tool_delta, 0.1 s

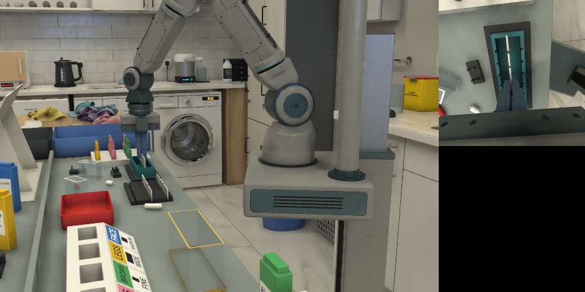R -236 315 1347, -1 100 1, 96 1 30, 2. Base. Camera 381, 0 21 98, 100 1 0

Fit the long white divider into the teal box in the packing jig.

R500500504500500500498 B500500500
